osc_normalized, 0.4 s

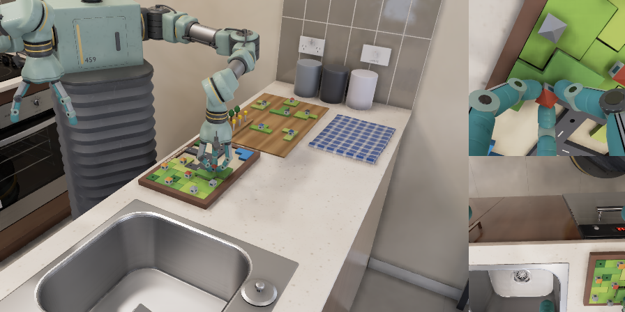R 424 -224 233, 0 0 -100, 0 100 0, 142, tips 0 -82 147, 71 41 147, -71 41 147. L 568 176 49, -1 -1 -100, 4 -100 1, 15, tips 0 17 146, 13 -7 146, -13 -8 147. Base. Camera 1512 -333 694, -74 45 -49, 50 87 5

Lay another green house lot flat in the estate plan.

[0.000, 0.000, 0.000, 0.000, 0.000, 0.000, -1.00, 0.000, 0.000, 0.000, 0.000, 0.000, 0.000, 0.000, 0.000, 0.000, -0.003, 0.006, -0.006, 0.000, 0.000, 0.000, 0.99, 0.000, 0.000, 0.000, 0.000, 0.000, 0.000, 0.000, 0.000, 0.000, 0.000, 0.000, 0.000]
